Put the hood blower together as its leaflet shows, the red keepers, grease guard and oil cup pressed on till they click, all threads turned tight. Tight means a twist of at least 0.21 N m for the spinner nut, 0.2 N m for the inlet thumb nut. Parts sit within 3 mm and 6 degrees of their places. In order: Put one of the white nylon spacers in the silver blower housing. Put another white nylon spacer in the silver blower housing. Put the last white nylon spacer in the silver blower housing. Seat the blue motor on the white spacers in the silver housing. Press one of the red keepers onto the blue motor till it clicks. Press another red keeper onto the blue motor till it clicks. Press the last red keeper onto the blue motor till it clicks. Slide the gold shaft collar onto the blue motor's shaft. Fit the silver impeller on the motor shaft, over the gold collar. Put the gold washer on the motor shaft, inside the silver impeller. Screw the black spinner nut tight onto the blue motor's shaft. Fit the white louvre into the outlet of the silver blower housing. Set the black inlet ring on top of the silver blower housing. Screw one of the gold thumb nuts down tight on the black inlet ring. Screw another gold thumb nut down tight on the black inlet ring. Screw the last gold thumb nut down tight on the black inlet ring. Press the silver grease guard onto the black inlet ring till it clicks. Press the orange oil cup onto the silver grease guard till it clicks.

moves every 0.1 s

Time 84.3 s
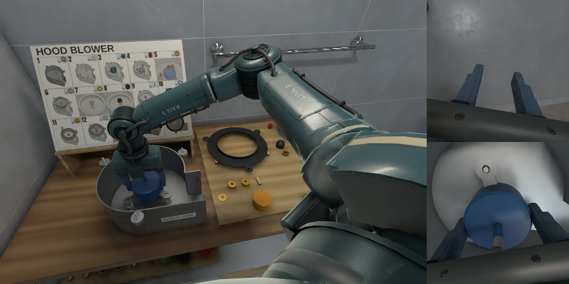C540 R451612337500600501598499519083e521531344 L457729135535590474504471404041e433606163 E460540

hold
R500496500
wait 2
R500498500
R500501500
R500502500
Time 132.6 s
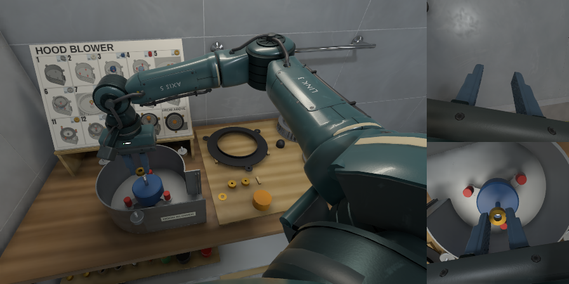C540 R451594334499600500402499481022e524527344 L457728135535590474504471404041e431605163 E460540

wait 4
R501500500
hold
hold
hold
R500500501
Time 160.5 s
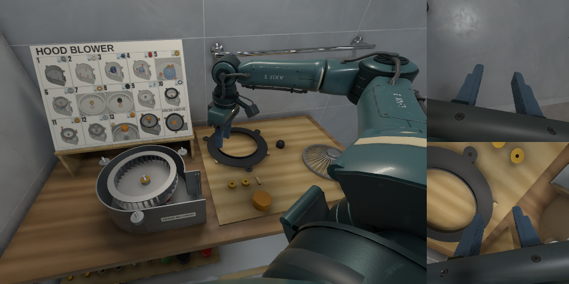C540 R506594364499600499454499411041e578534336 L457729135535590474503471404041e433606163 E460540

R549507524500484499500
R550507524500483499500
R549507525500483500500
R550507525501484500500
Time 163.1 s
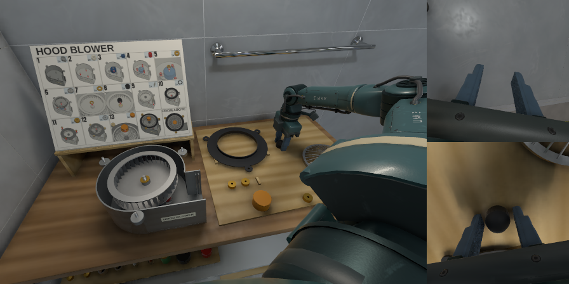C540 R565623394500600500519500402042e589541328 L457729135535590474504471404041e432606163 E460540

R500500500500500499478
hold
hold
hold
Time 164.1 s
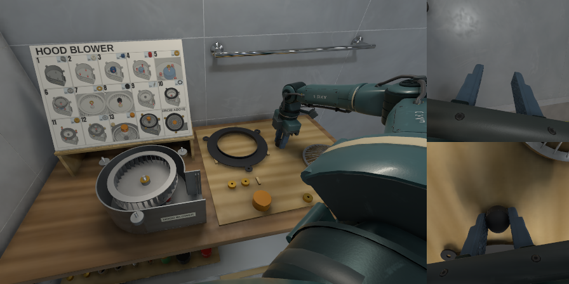C540 R563621393500600500521500402029e590541328 L457729135535590474504471404041e432606163 E460540

R473470486500493500500
R462472482500490500500
R457475479500488500500
R455477478499488500500
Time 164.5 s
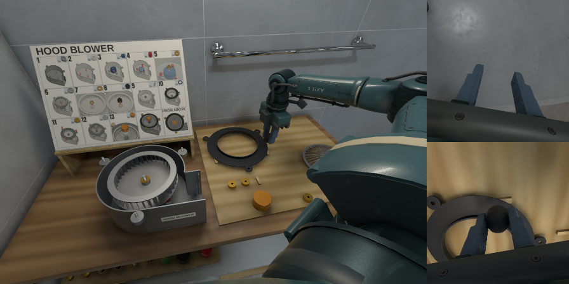C540 R546608385500600500536500407029e592539326 L457729135535590474504471404041e433606163 E460540

R454480477499488500500
R453482477500487500500
R453483477500487500500
R452484477499488500500
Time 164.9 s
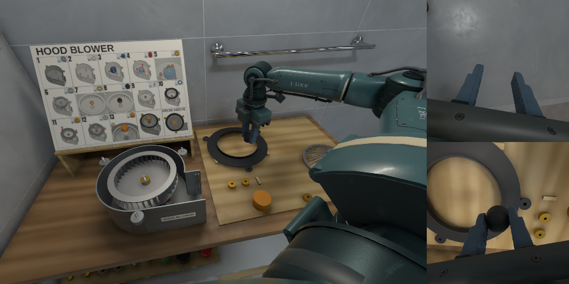C540 R525600374501600500553500415029e587538330 L457729135535590474504471404041e432606163 E460540

R452485477499488500500e478495516
R453486477500487501500e475493515
R453487477500487501500
R452488477499487500500
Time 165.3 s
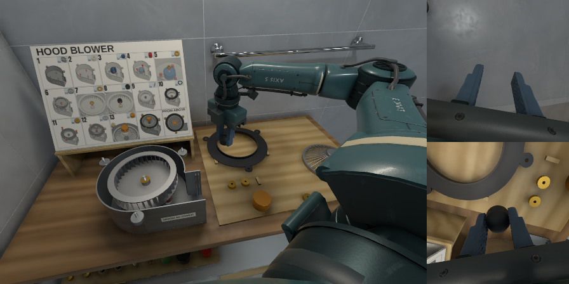C540 R505594364500600500568500427029e576536337 L457729135535590474504471404041e433606164 E460540

R451488477499487500500
R451489476500487500500
R451490476500487500500
R451492476500487501500e457493511
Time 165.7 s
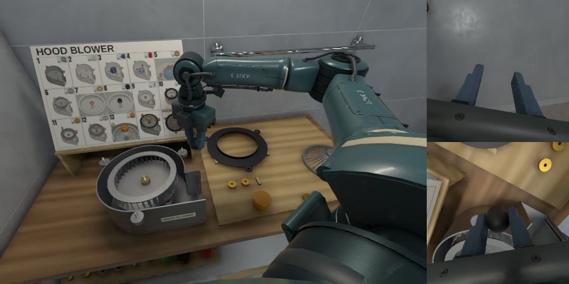C540 R486589355501600500580499440029e559535344 L457729135535590474504471404041e433606163 E460540

R451495476500487501500e455493508
R451497476500487500500e453495506
R451501476499487500500
R452507477499487501500
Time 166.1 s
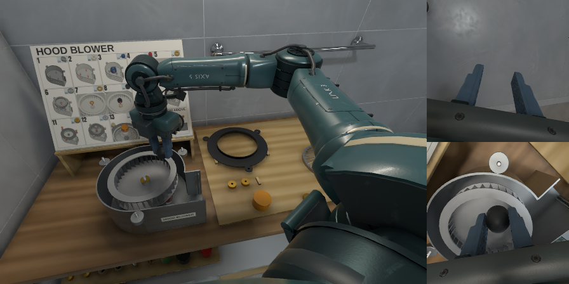C540 R462589344501600499591499460029e539533347 L457729135535590474504471404041e433606163 E460540

R462514481500490501500
R475518487501493501500
R488513494
R496504499500499500500
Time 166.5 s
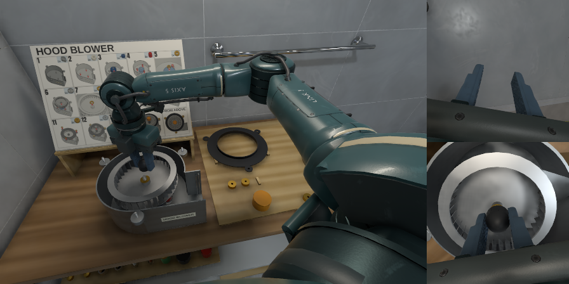C540 R452594339501600500595500468029e527536346 L457729135535590474504471404041e433606163 E460540

R500500500
hold
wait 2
R500501500
R499503499
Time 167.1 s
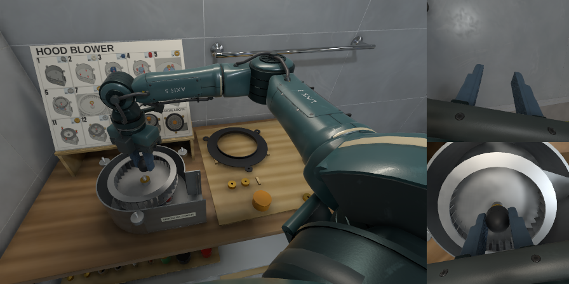C540 R452594339501600500595499468029e526536346 L457729135535590474504471404041e433606163 E460540

R498504498
R498504497
R499504497
R499504498
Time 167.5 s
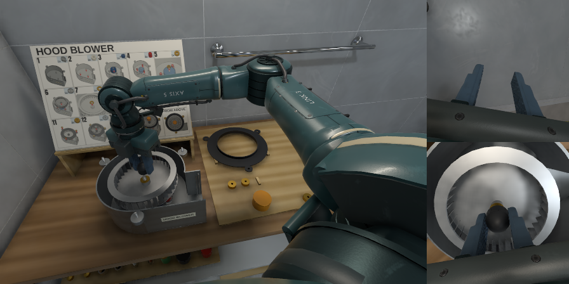C540 R452596338501600500595499468029e526537345 L457729135535590474504471404041e433606163 E460540

R498504498
R498504498
R499504498
R499504498
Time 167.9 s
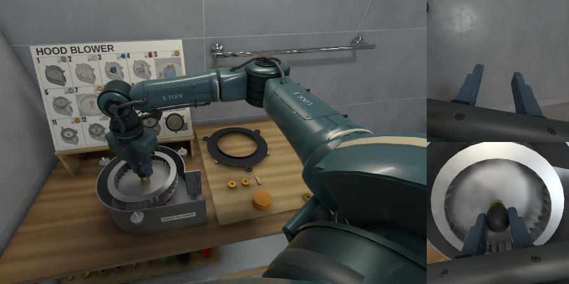C540 R451598337501600500595499468029e525537345 L457729135535590474504471404041e433606163 E460540

R499504498
R499504499
R500505499
R500505500
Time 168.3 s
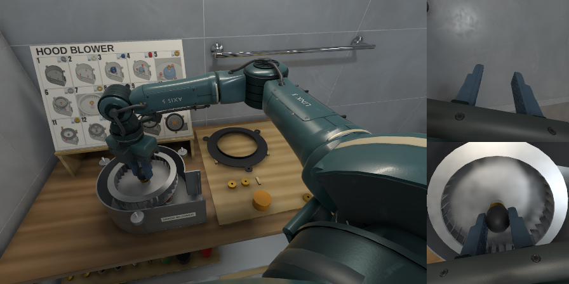C540 R451600336501600500595499468029e524538345 L457729135535590474504471404041e433606163 E460540

R500504500
R500504500
R500504500
R500504500
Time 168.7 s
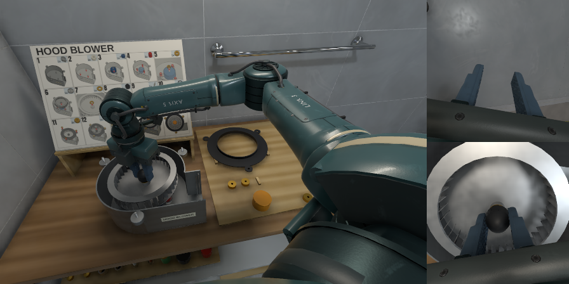C540 R451602336501600500595499468029e524539345 L457729135535590474504471404041e433606163 E460540

R500503500
hold
hold
R500502500500511500500
R500502500500524500500
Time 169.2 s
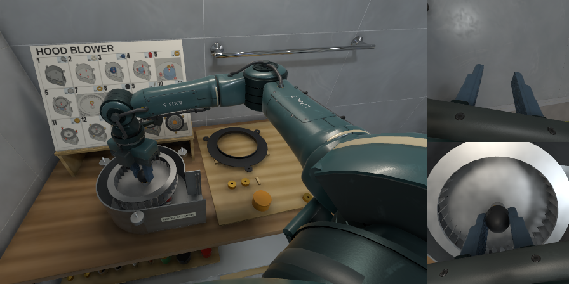C540 R451602336501600500594499466029e524539345 L457729135535590474504471404041e433606163 E460540

R500502500499539500500
R500501500499550500500e500499500
R500501500499555500500
R500501501499555500500
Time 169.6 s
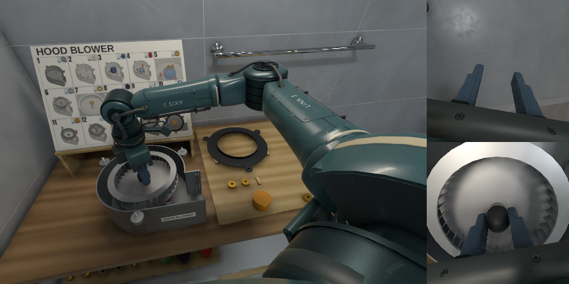C540 R451602336500600500557500418029e525539345 L457729135535590474504471404041e433606163 E460540

R500501501499556499500
R500501501499556499500
R500501501499555500500
R500501501499555500500
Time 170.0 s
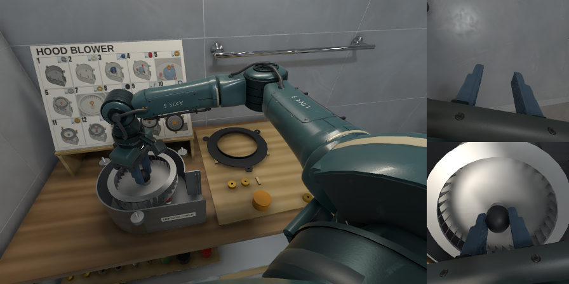C540 R451602337500600500477500403029e525540345 L457729135535590474504471404041e433606163 E460540

R500501501498555500500e501498501
R500501501498555500500
R501501501499556500500
R501501501499556500500
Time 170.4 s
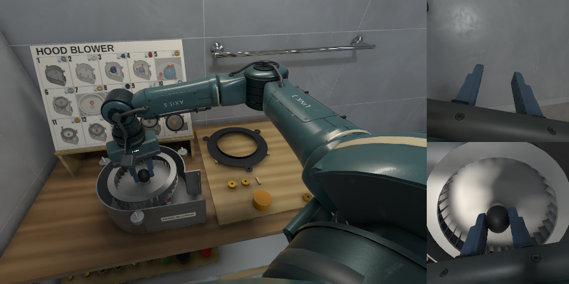C540 R451602337500600500413500452029e525539345 L457729135535590474504471404041e432606163 E460540

R501501501499556500500
R501501501499555500500
R501501501499555500500
R501501501499555500500
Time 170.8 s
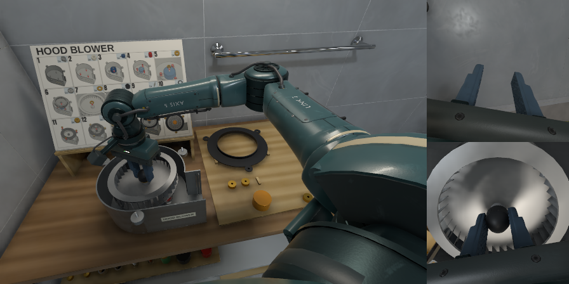C540 R451602337500600501409500542029e525540345 L457729135535590474504471404041e432606163 E460540

R501501500499556500500e502499500
R501501500499552500500
R501501500500532500500
R501501500500511500500
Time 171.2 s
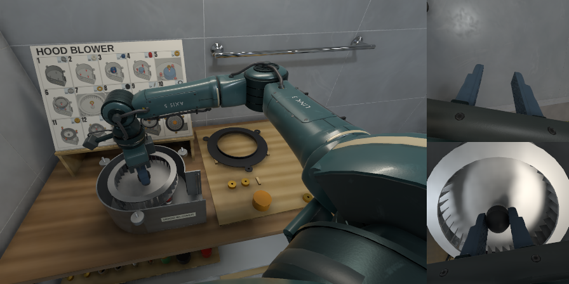C540 R451602336500600501455499589029e525540345 L457729135535590474504471404041e433606163 E460540

hold
hold
R501501500500495500512
R501501500500486501500
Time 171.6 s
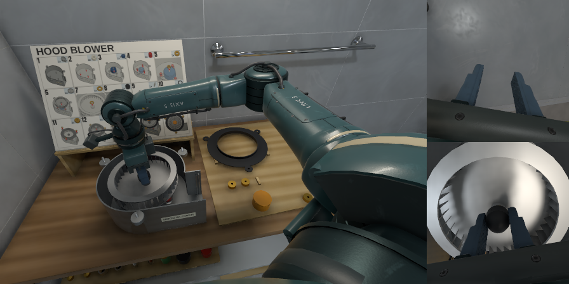C540 R451602336500600501456499590031e525540345 L457729135535590474504471404041e433606163 E460540

R501500501500469501500
R500499501500454500500
R499500500500448500500
R499500500500446500500
